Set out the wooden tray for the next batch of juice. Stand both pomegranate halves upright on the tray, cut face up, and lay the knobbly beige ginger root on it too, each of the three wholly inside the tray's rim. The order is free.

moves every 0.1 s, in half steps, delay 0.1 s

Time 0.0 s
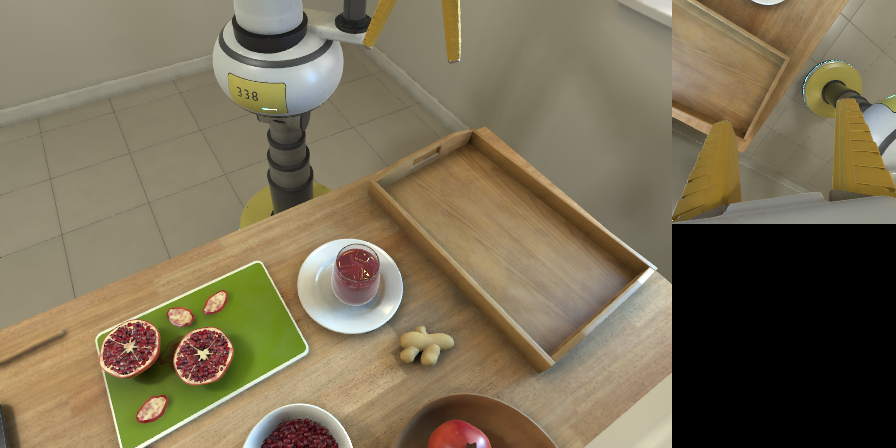C554 R535584401500600500403500525111e469477477

hold
R491504492
R477512477500502500500
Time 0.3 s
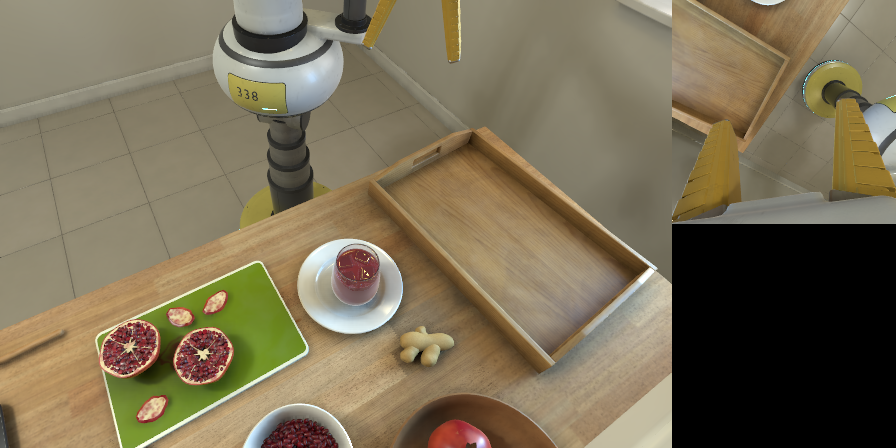C554 R534584401500600500403500525111e469477477

R455520455500506500500
R438528439500508500500
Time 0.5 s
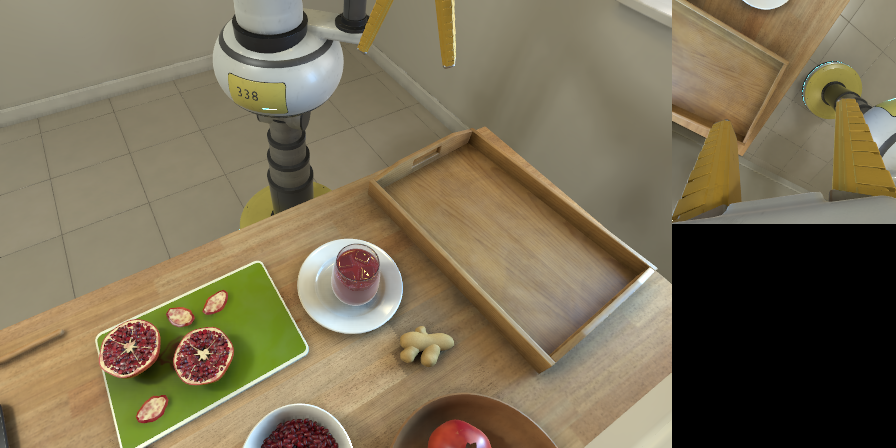C554 R532586398500600500403500526111e470477476

R427534429500508500500
R423536424499510502500
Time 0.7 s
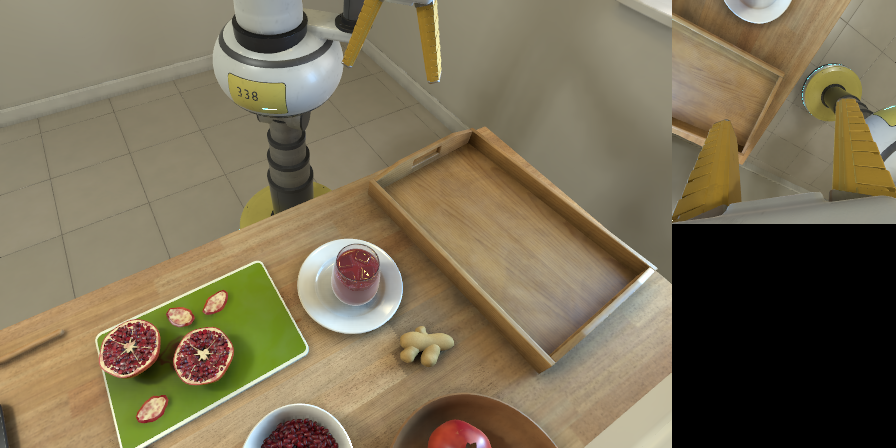C554 R523590390501600501404500529111e472477472

R421536420499510502500
R421536420499510502500
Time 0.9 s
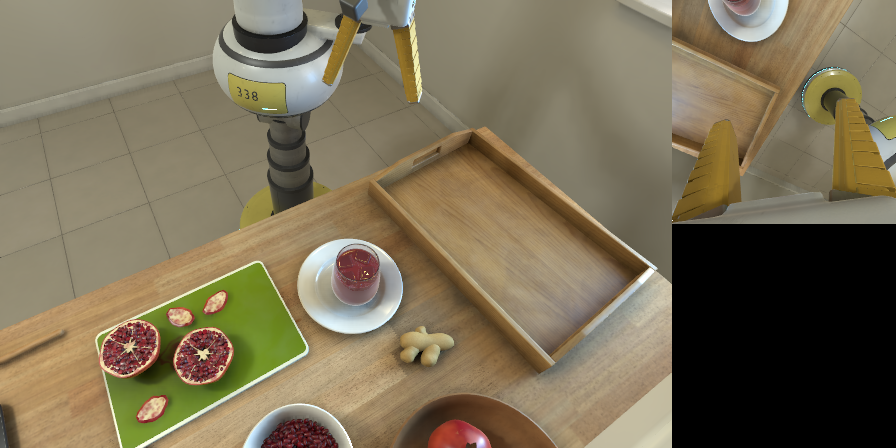C554 R517592384501600501405500532111e472478470

R422536423499508502500
R420538422498508503500
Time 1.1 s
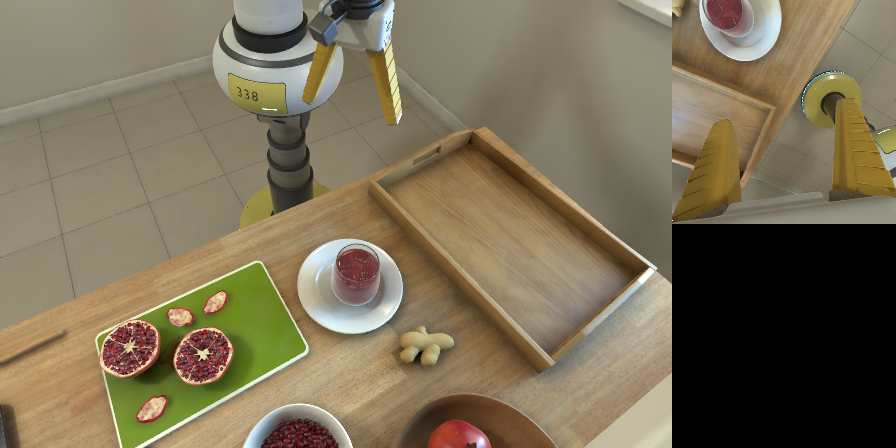C554 R509596376501600501406501535111e473479464

R420536422498510503500
R422536423499510502500
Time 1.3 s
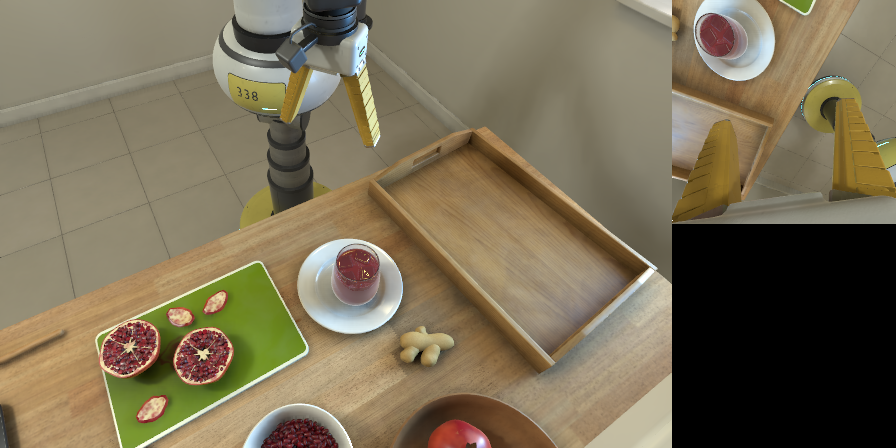C554 R499601366501600501408500539111e474481454

R421536420499510502500
R421538420499510502500
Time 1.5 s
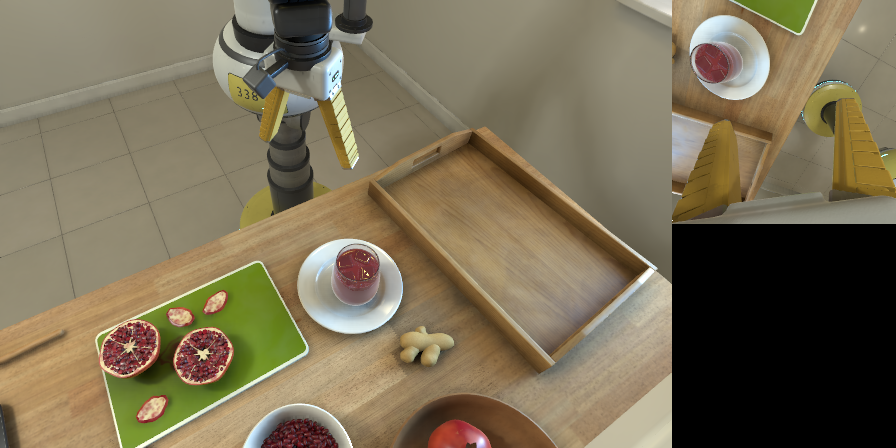C554 R493604360501600501409500541111e473482450

R423536421498510503500
R420536422498508503500
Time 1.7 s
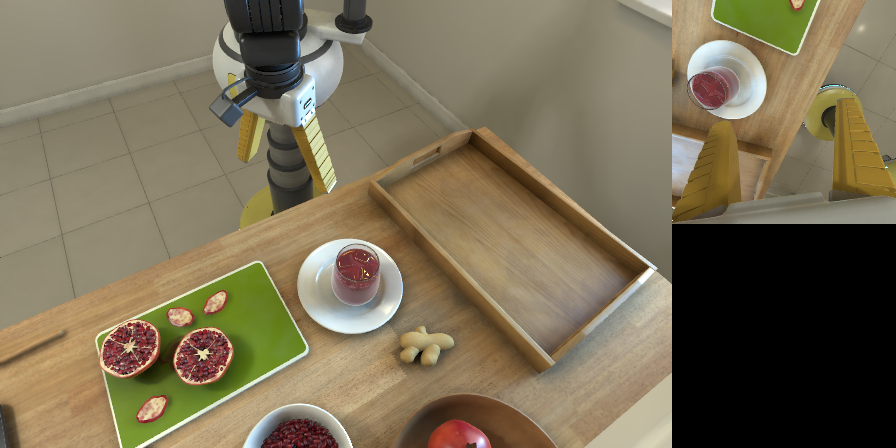C554 R484608352501600501411500545111e472485443

R423536424499508502500
R421538420497510501500
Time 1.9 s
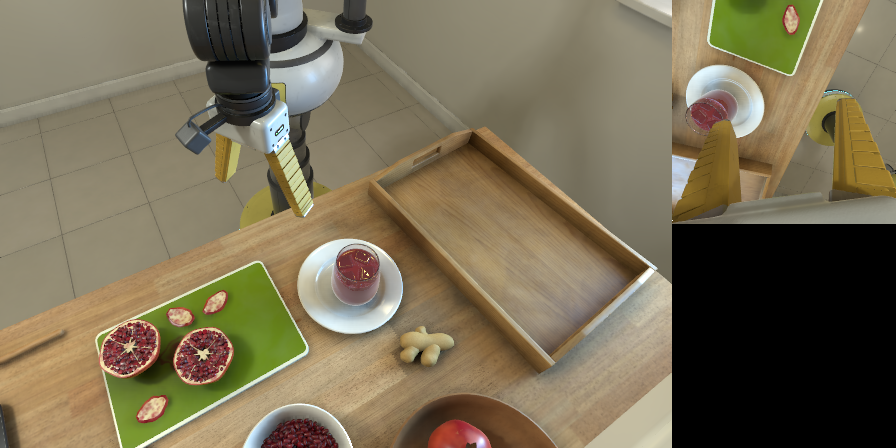C554 R476611344500600501412500547111e470489436

R421536420497510501500
R422534423499508502500
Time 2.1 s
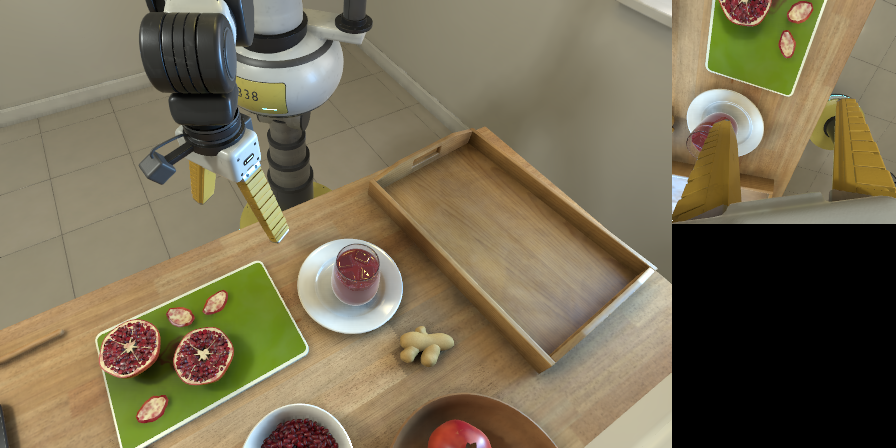C554 R468615336501600500414500550111e467493428

R423536424499508502500
R424538422499510502500
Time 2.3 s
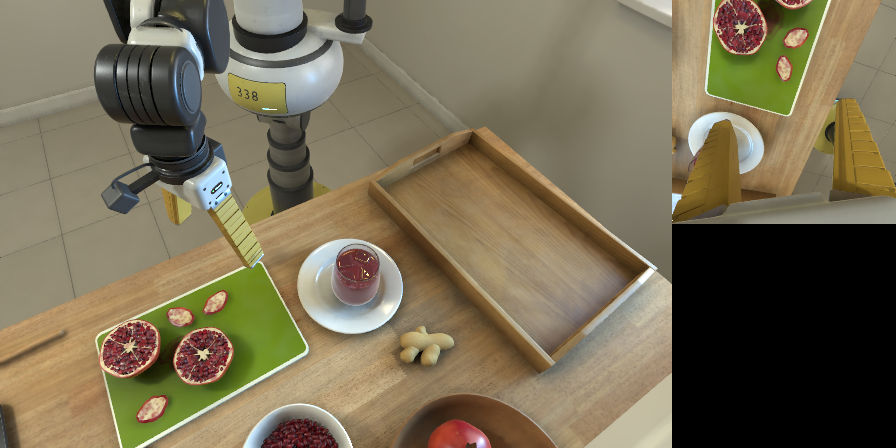C554 R460619328501600501415500553111e464498421

R423536424499510502500
R423538424499510502500
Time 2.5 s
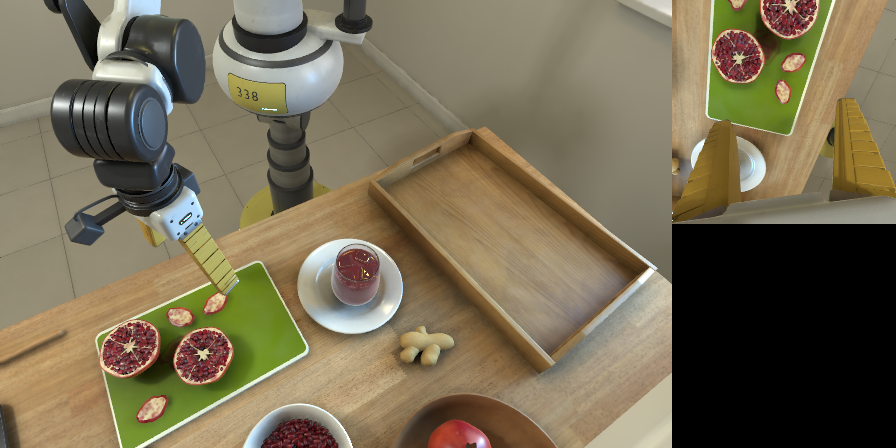C554 R452623320501600501417500556111e461504415

R423540424497508501500
R424542422497508501500
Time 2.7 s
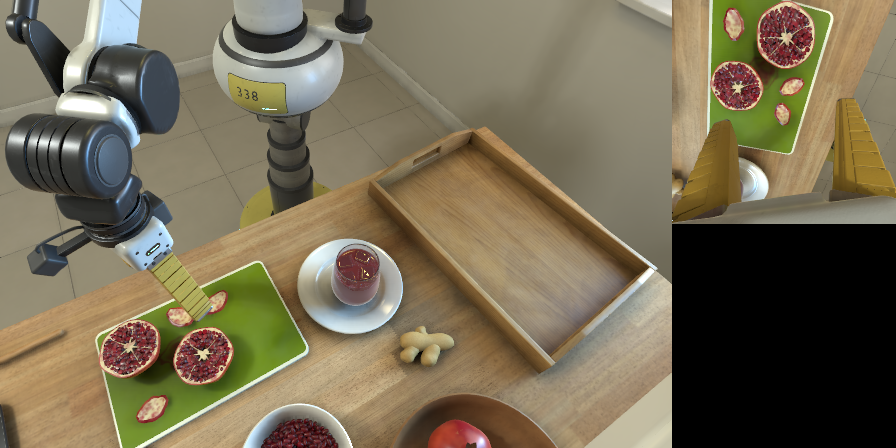C554 R444627313500600501419500559111e457511409

R433542431497508501500
R441544441499508502500
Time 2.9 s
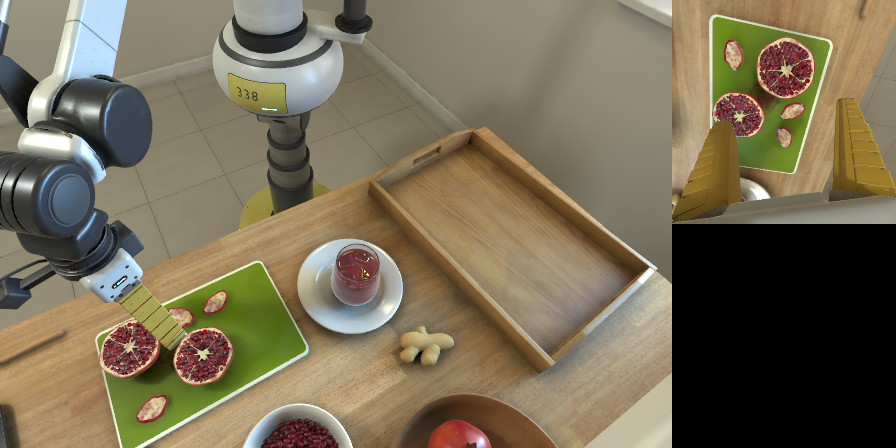C554 R436631305501600501421500561111e453520403

R460540459
R478536475496502502500
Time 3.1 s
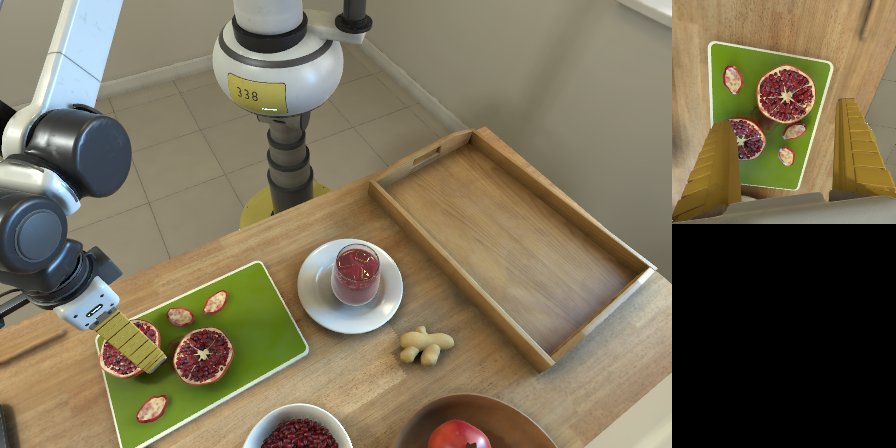C554 R431636300501600501422500563111e450528399

R494524491
hold
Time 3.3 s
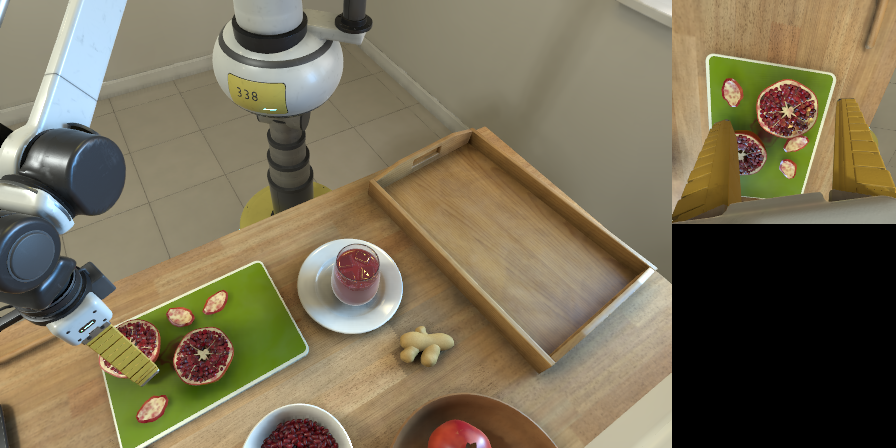C554 R429640298500600500422500563111e449534397

R500502500500500500500
R501500498
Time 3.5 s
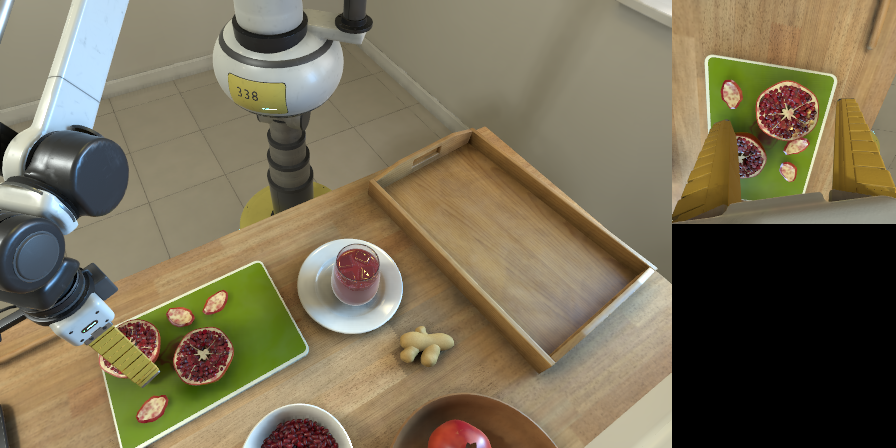C554 R429640298500600500422500563111e449534397

hold
hold
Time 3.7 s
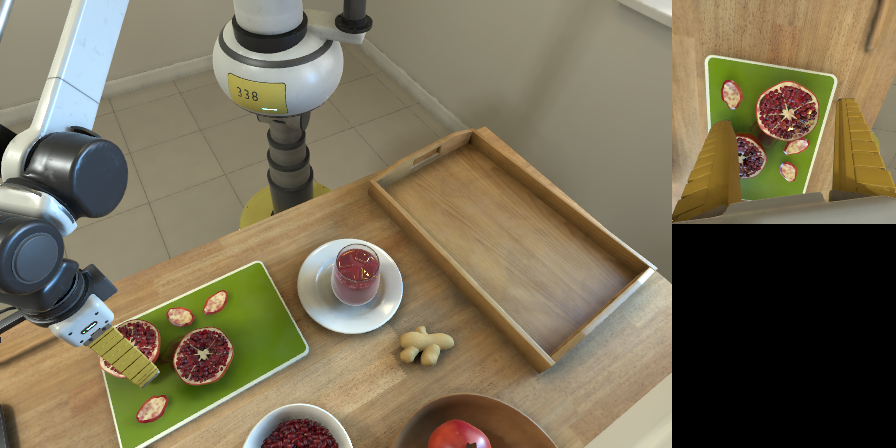C554 R429640297500600500422500563111e449534397

hold
R499514504
R499528509
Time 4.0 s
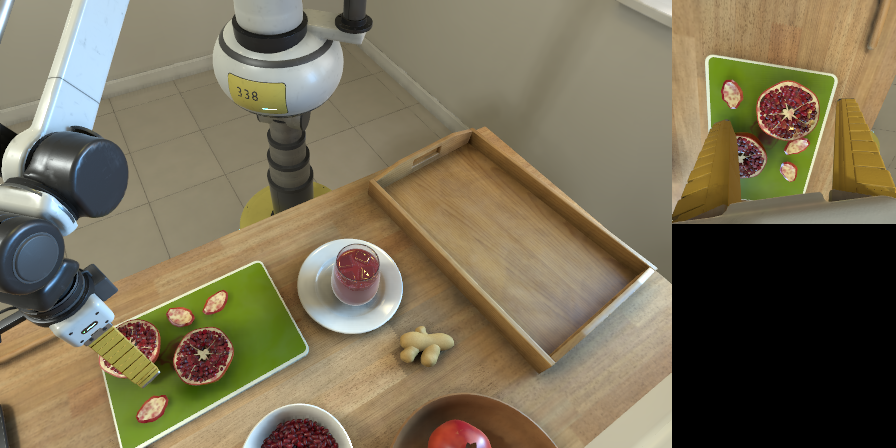C554 R429640297500600500422500563111e449534397

R497542508
R498544506
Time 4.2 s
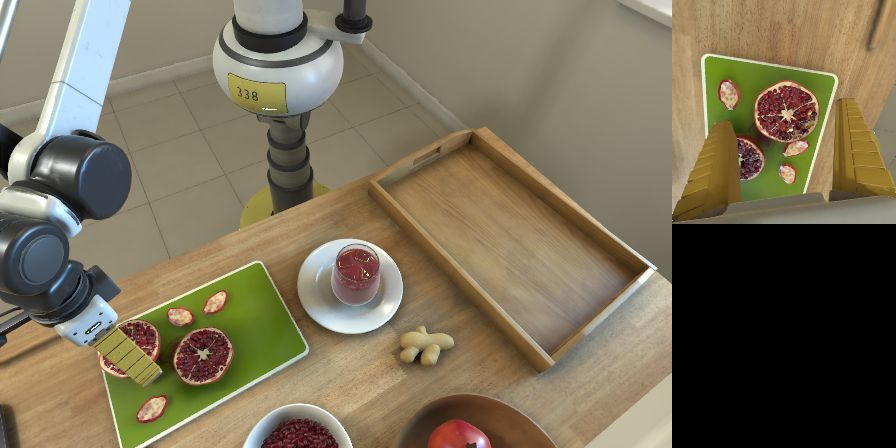C554 R429642298500600500422500563111e449535396

R499538502
R500528500500500500469
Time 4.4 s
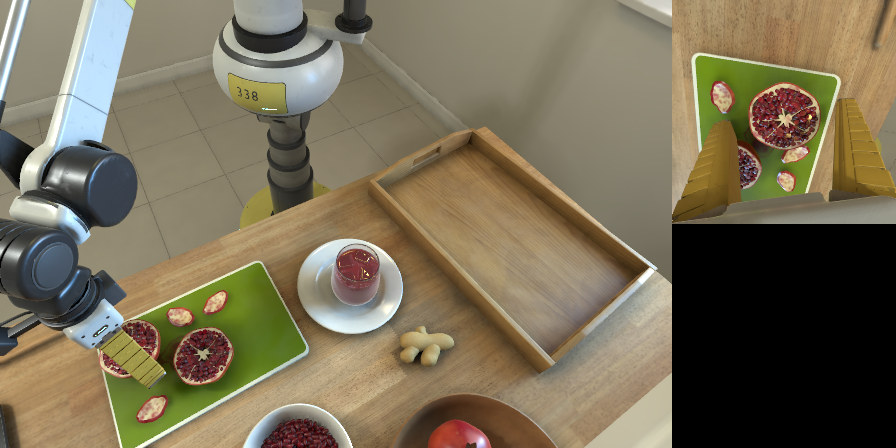C554 R429647299500600500422500563111e448537396

R500516500
hold
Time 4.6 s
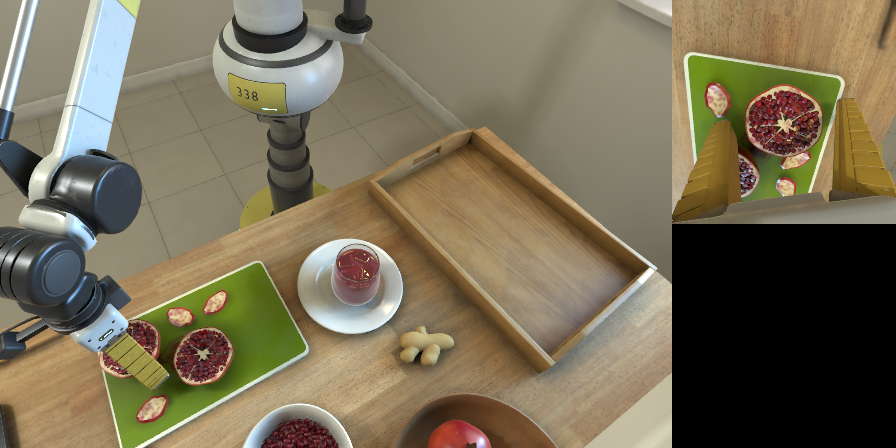C554 R429650299500600500422500563111e448539395

hold
hold
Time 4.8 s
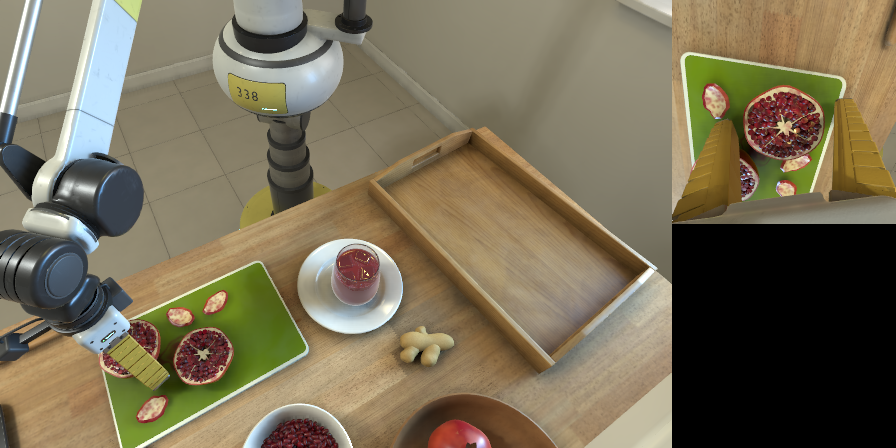C554 R429651299500600500422500563099e448539395

R500500500
hold
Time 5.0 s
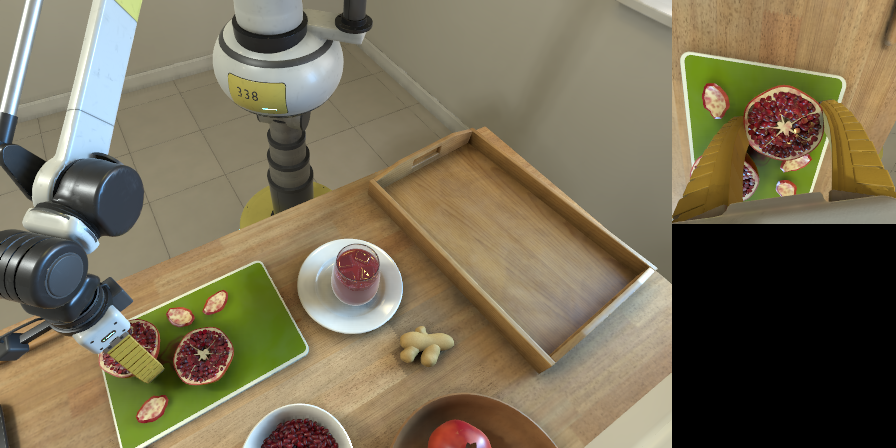C554 R429651299500600500422500563080e448539395

hold
R502478501500500500496
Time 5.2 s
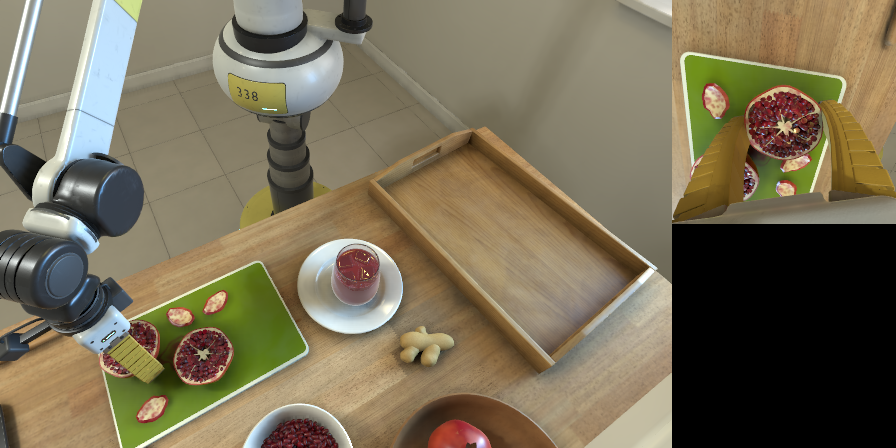C554 R429651299500600500422500563080e448539395

R504454505
R515426517
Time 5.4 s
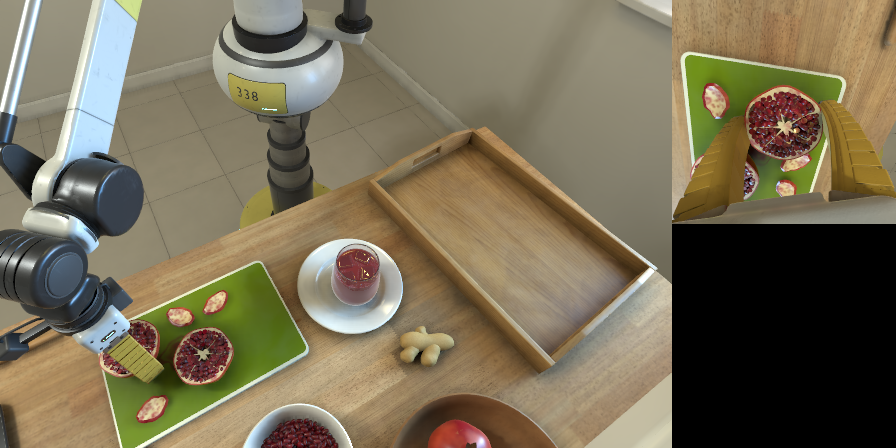C554 R429650299500600500422500563080e448538395

R528414531500498500500
R546418550500494500500
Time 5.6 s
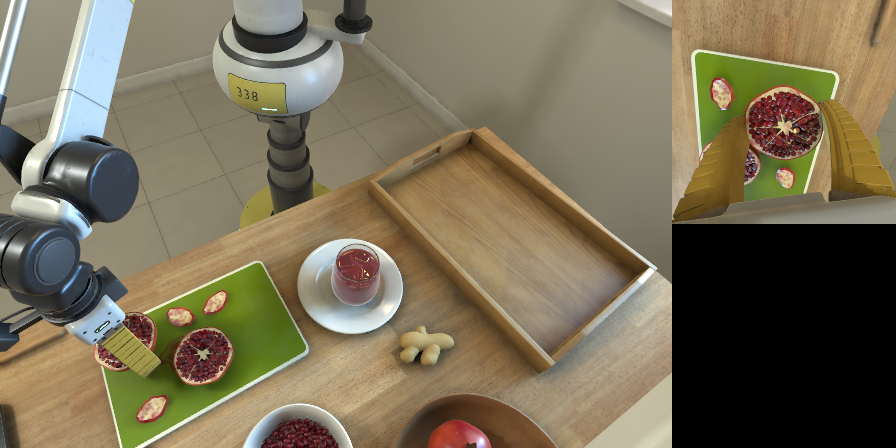C554 R431640301500600500422500563080e450528399

R560434565500492500500
R569452576502492501500
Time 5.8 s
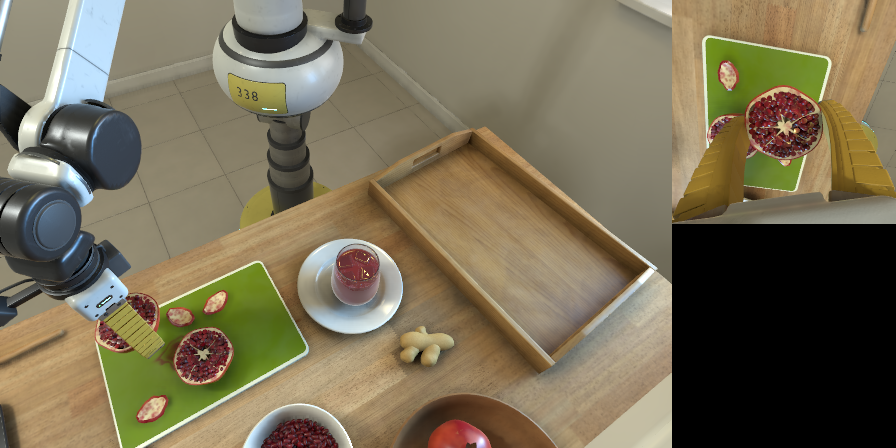C554 R434634305500600499421500562079e452523402

R574468579503492499500
R575482582503492499500
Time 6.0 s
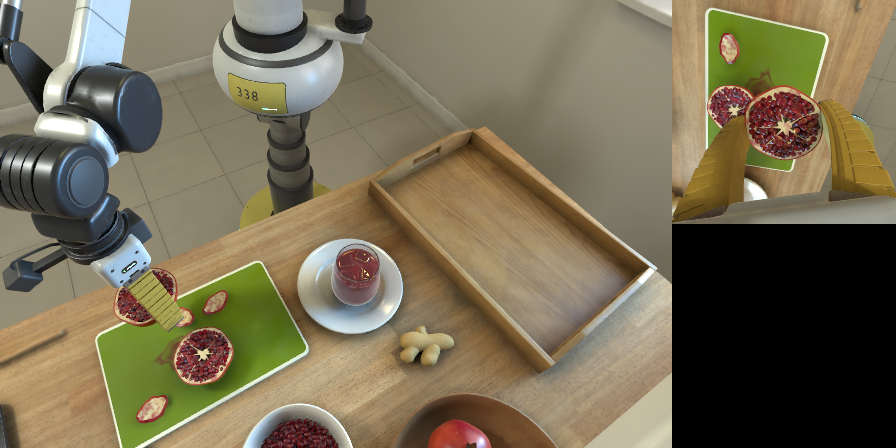C554 R441629313499600499420500559079e455513408

R578490584501490498500
R578494584501490498500
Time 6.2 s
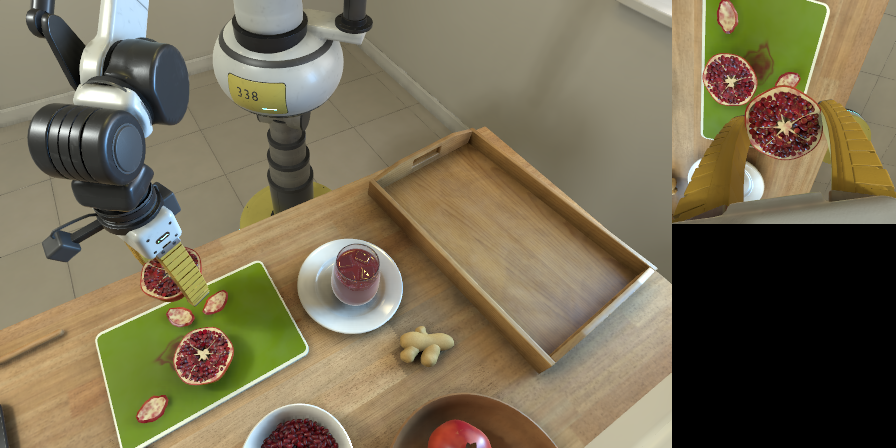C554 R451626323499600499417500556079e461504415

R579498583503492499500
R583500580503492499500
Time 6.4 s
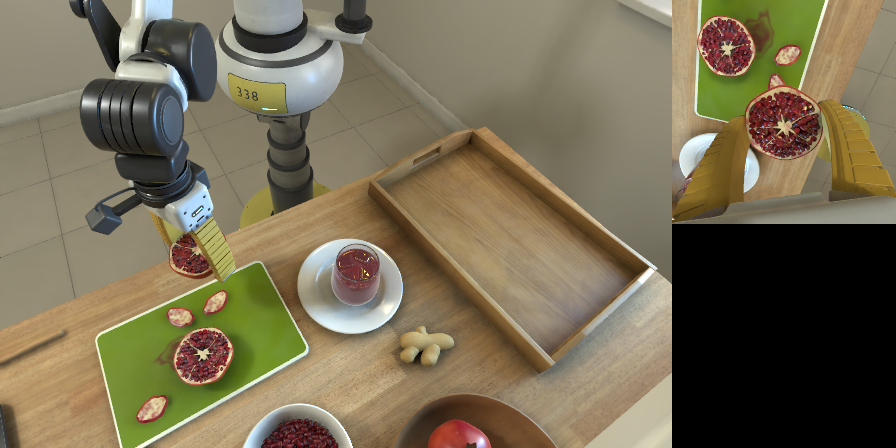C554 R457626330500600499416500554079e462501418

R587500578503490499500
R587500571501490498500
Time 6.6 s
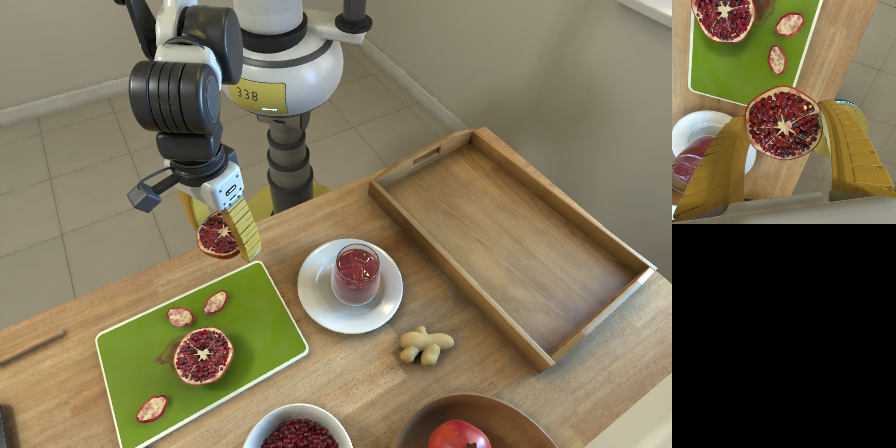C554 R465626338499600499414500552079e466497422

R589500568501490498500
R593500565503492499500
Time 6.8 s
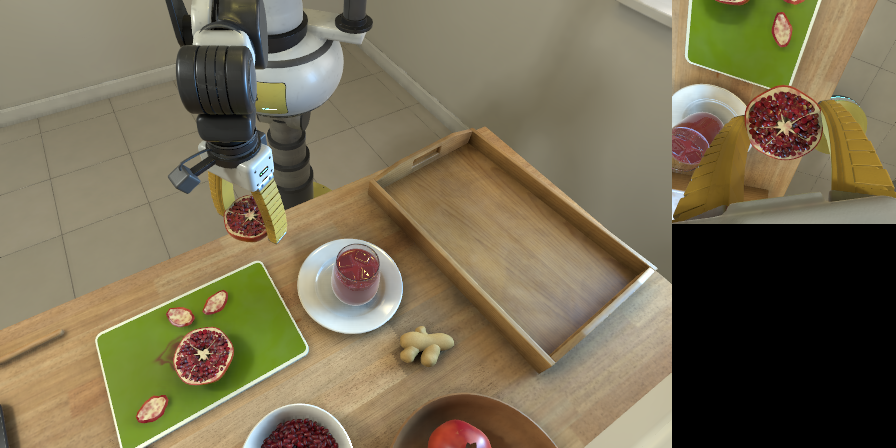C554 R474626346499600499413500549079e470494426

R596500562503492499500
R599500557501490498500
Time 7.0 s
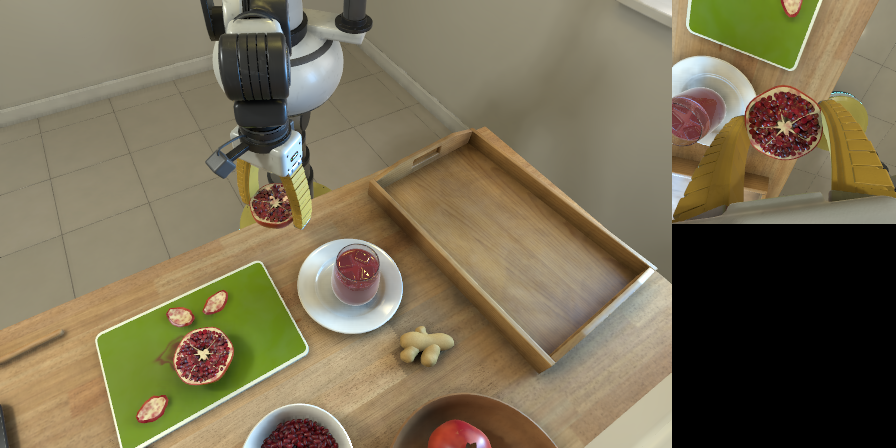C554 R484626352499600499411500546079e473492430

R601500554501490498500
R603500551502490497500
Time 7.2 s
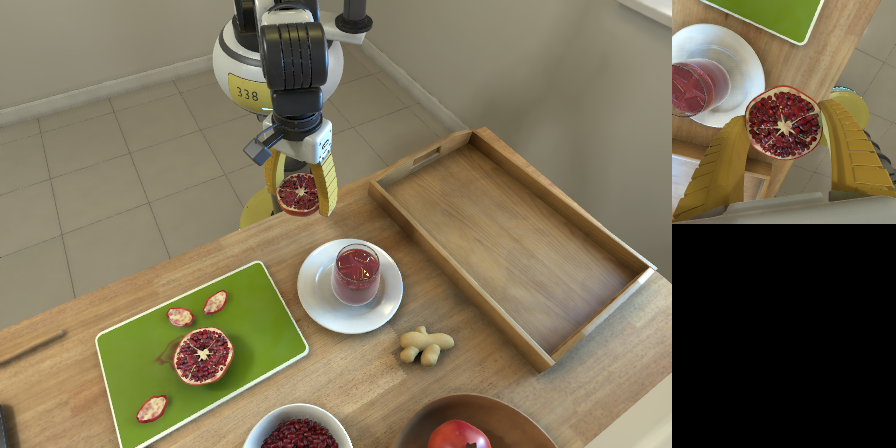C554 R494626359499600499410499543079e477491433

R604500546502492497500
R605500542501492498500
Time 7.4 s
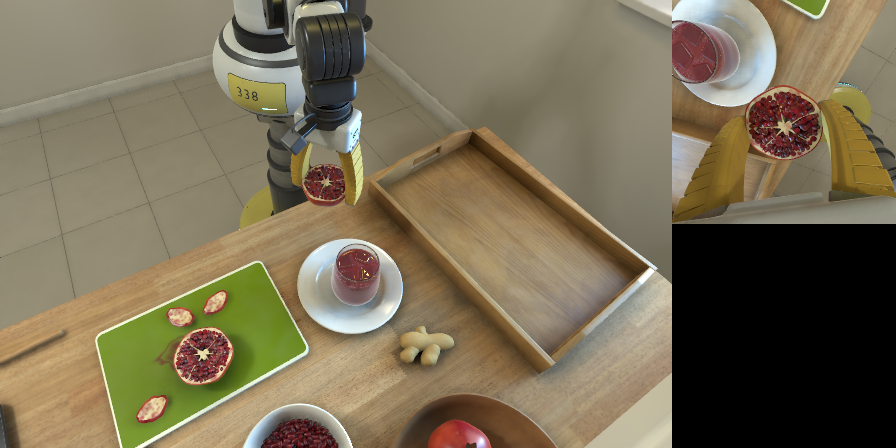C554 R504626364499600499408499540079e481490435

R607502538501490498500
R611504536501490498500
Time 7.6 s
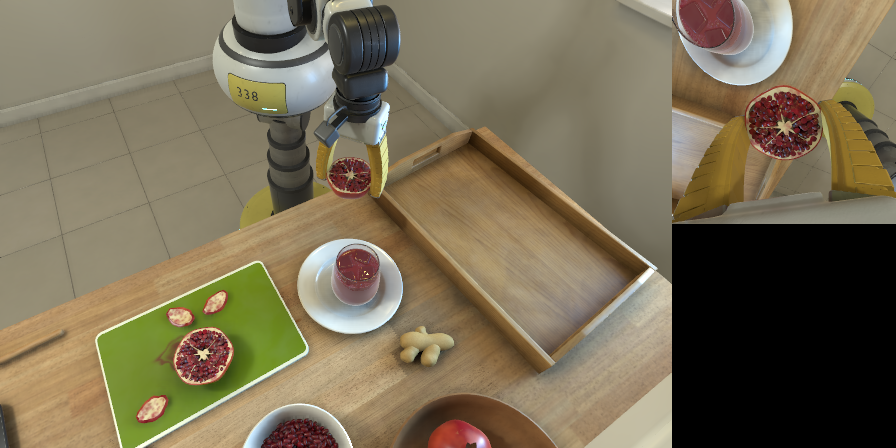C554 R515626368499600500407499537079e486490437

R611508536501490498500
R609516535501492498500
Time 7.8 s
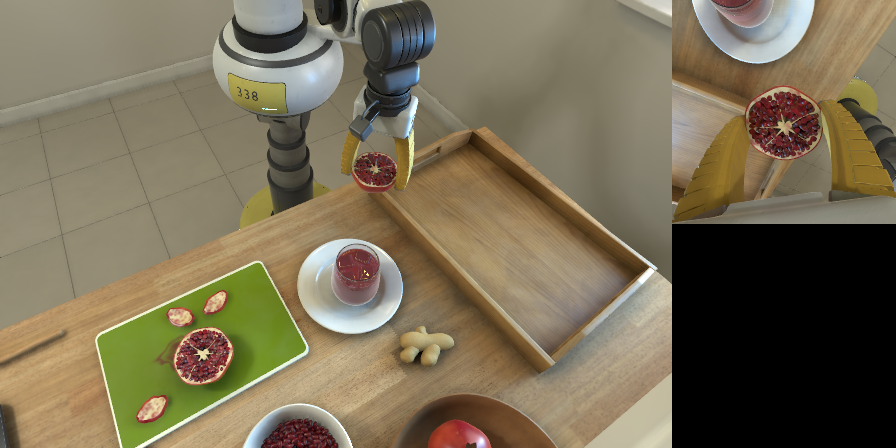C554 R526626372499600500406499534079e490491438

R607526534501492498500
R601542532501492498500
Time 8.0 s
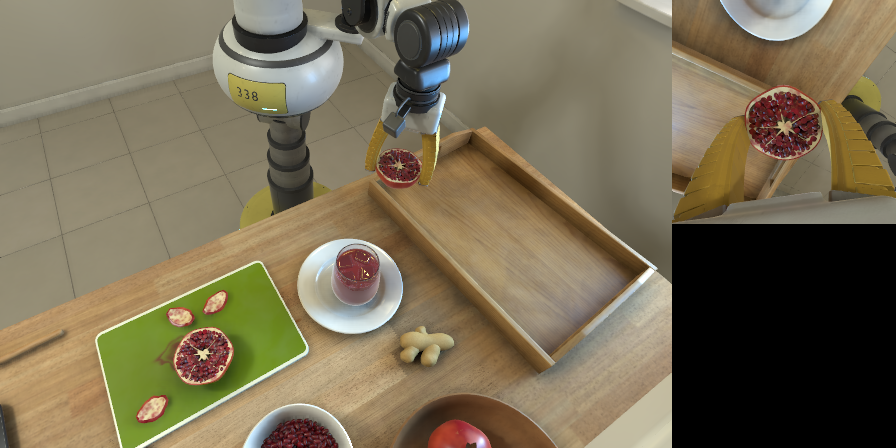C554 R537628376499600500405499531079e495492438

R592558528499492497500
R568570521499494497500
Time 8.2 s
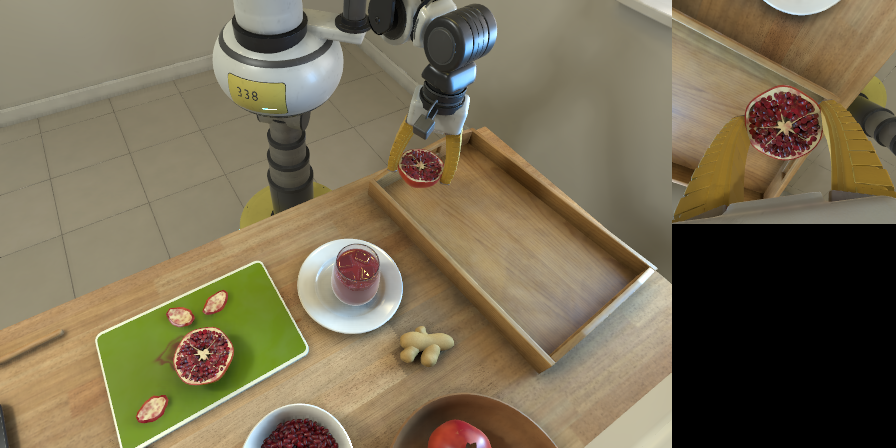C554 R548632380499600500404499528079e502496437

R546576514501496498500
R523566506
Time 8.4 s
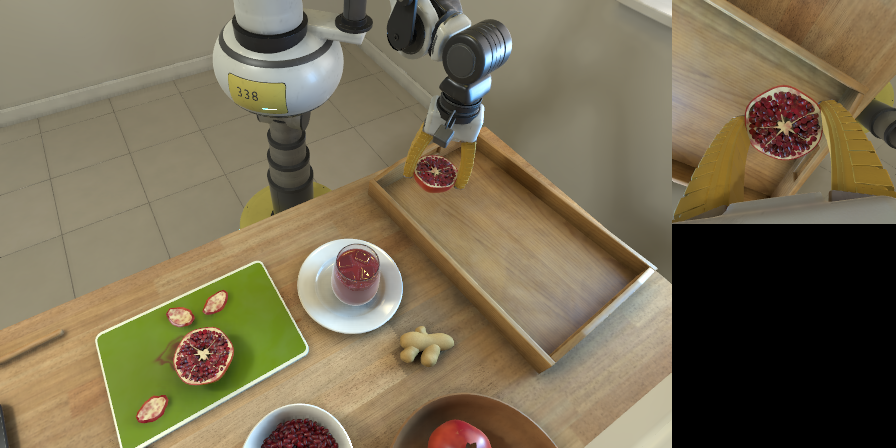C554 R556641382499600499403500525079e511504433

R509548501
R500528500
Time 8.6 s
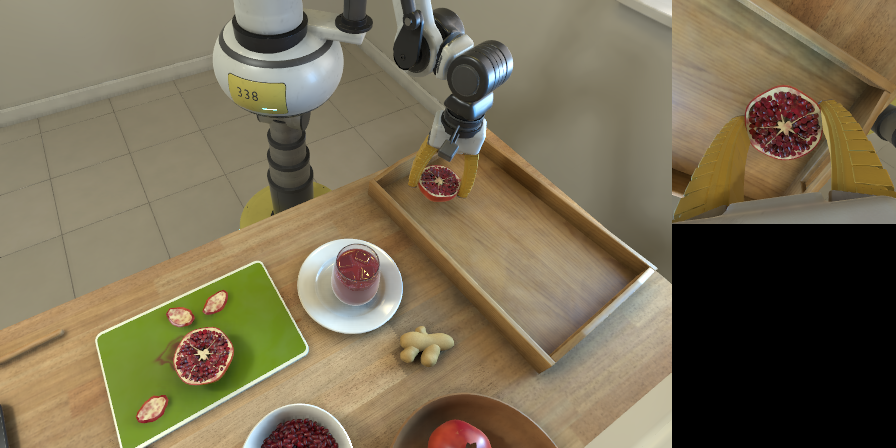C554 R558646383499600500403499525079e513506432

R499514502500500500524
R500506500
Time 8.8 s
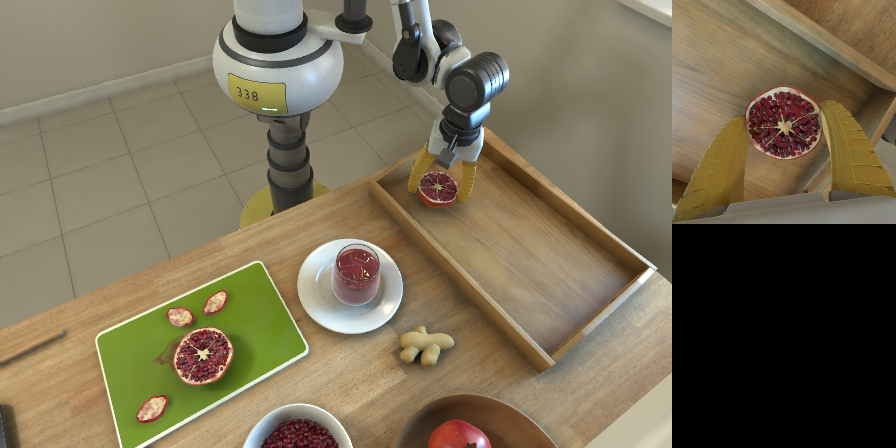C554 R558650383500600500403500525079e514508430

hold
hold
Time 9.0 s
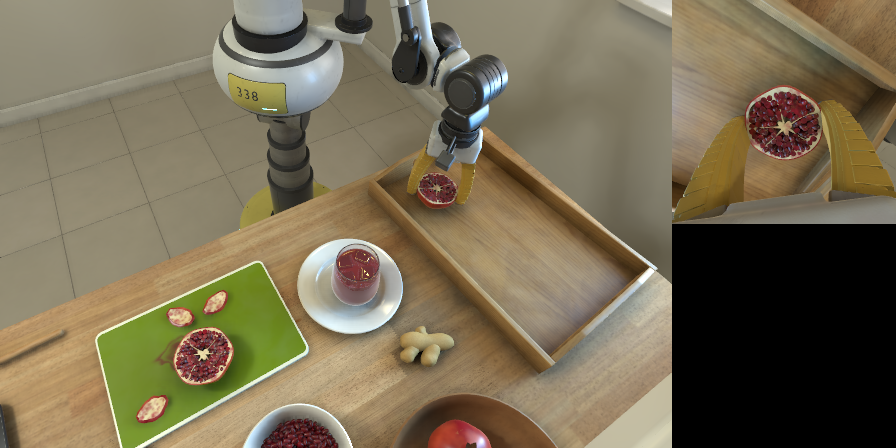C554 R558651383499600500403500525079e515509430

hold
hold
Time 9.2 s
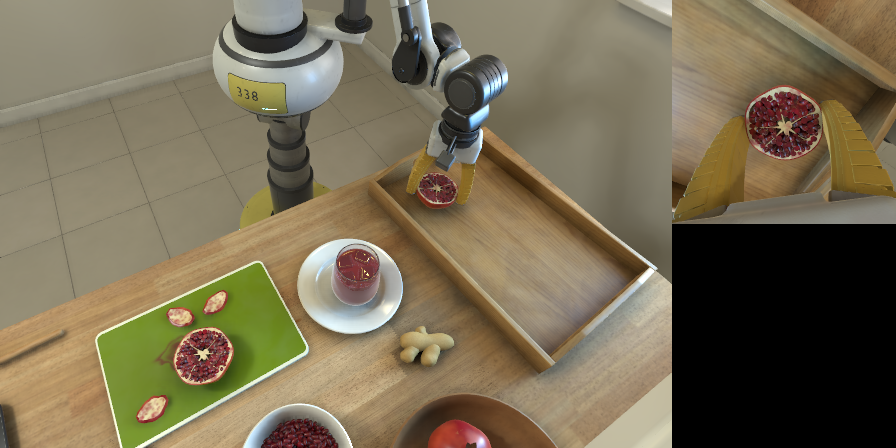C554 R558651383499600500403500525091e515509430

hold
hold
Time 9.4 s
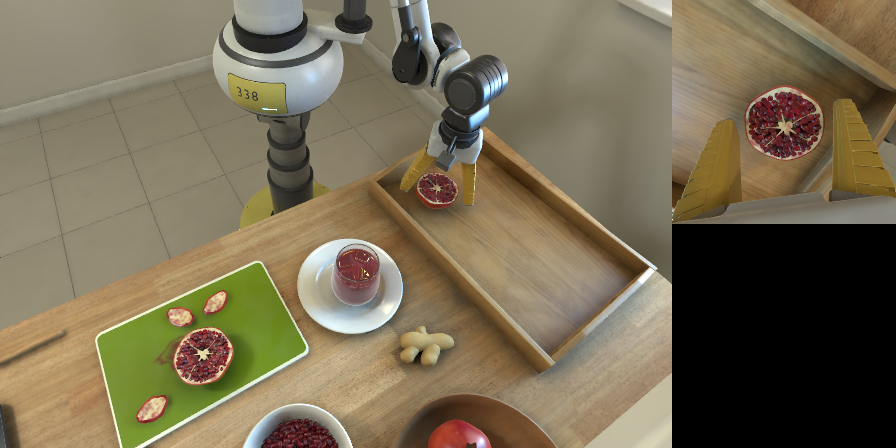C554 R558651383499600500403500525106e515509430

R498480499
R497454498
R485426490501498498500
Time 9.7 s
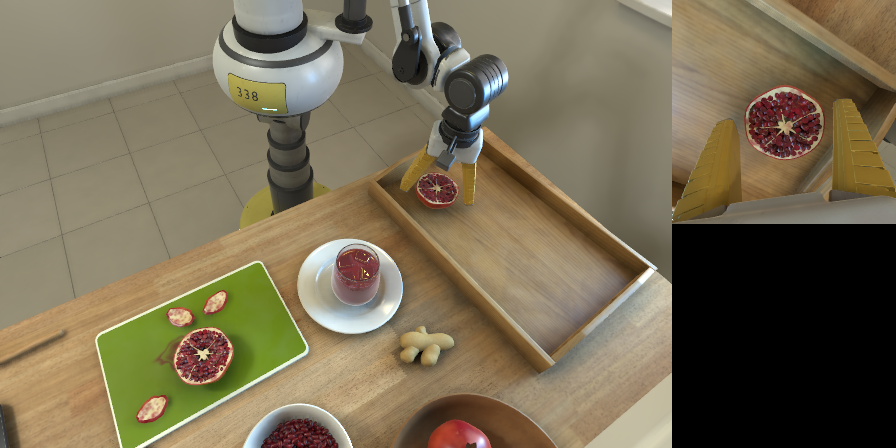C554 R558649383499600500403500525106e514508430

R474412478501496498505
R455416463500494500500
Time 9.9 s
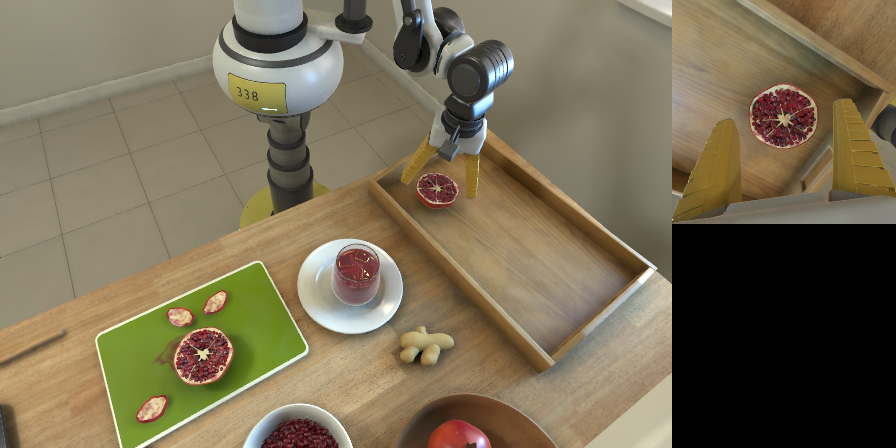C554 R557640381500600500403500524106e507500435

R439428447497492501500
R427444436498492499500
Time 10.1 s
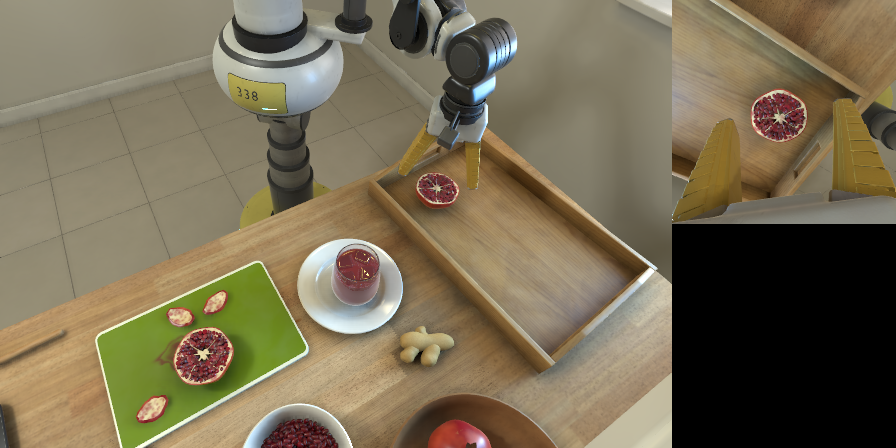C554 R553633379500600501403500523110e505498436

R419460431500490500500
R414476427500490500500
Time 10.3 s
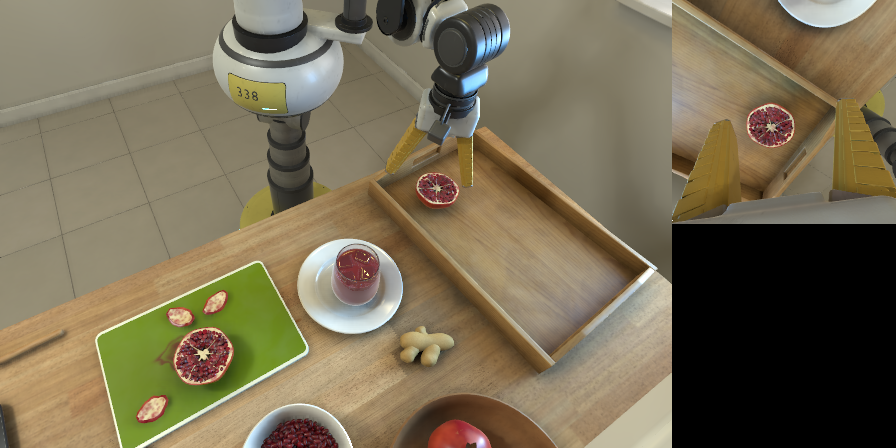C554 R544626371501600500402500519111e497494436

R415486426499490502500
R415494426499490502500
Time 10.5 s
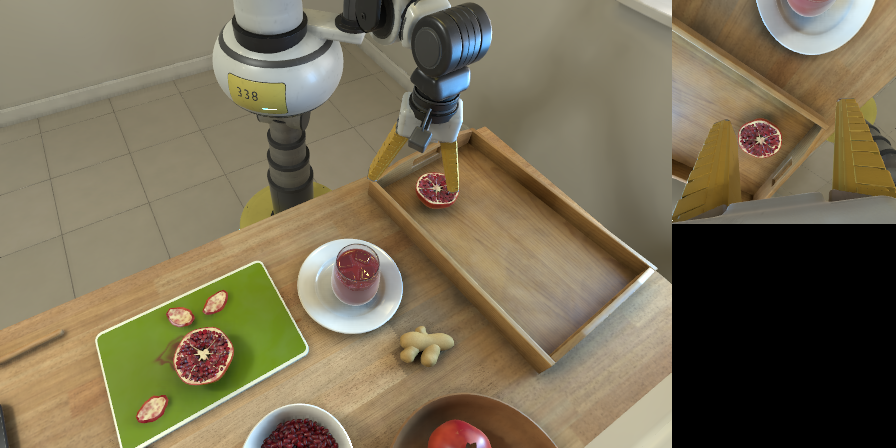C554 R537624365501600501401500516111e494494435

R412498424499490502500
R414500427497490501500
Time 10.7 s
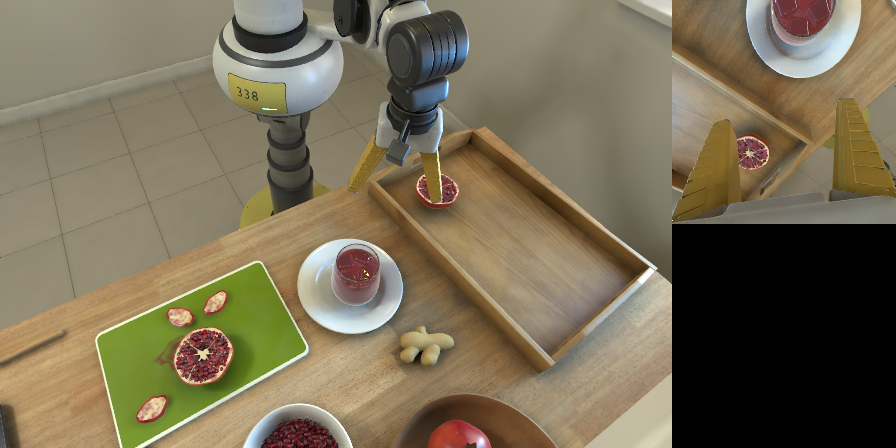C554 R529623358500600501401500512111e491495432

R414500427497488501500
R412500426499488502500
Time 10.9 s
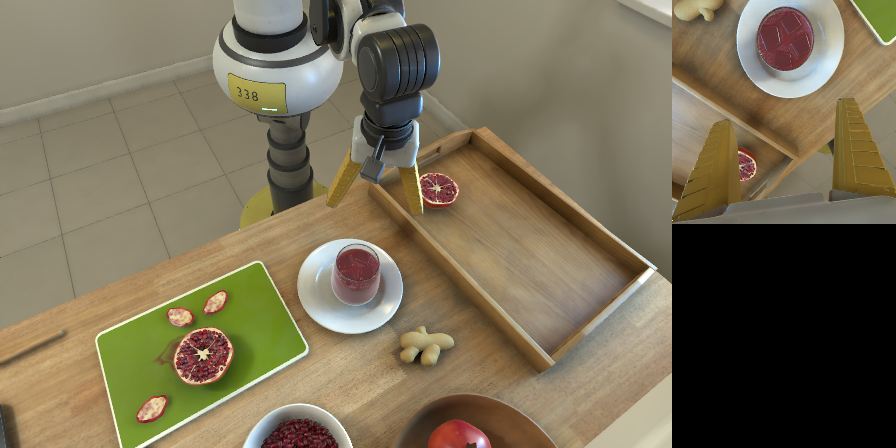C554 R520623350501600501400501509111e487496428

R412500424499490502500
R415500426499490502500
